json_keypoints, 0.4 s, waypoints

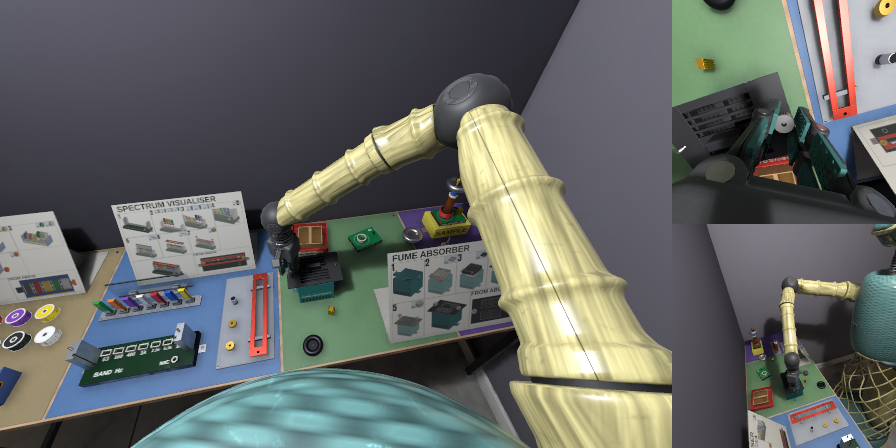R 600 209 133, 0 0 -100, 31 95 0, 22. Base. Head 6 46. Camera 131 8 843, 69 7 -72, 10 -99 0
{"arm": {"points": [600.0, 209.2, 253.1, 593.7, 189.5, 133.1, 606.6, 229.1, 133.2]}, "base": [0.0, 0.0, 0.000], "head": [0.101, 0.800]}

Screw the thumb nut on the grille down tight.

{"arm": {"points": [600.5, 209.0, 253.9, 590.9, 180.2, 133.8, 610.4, 238.9, 134.0]}, "base": [0.0, 0.0, 0.001], "head": [0.103, 0.801]}
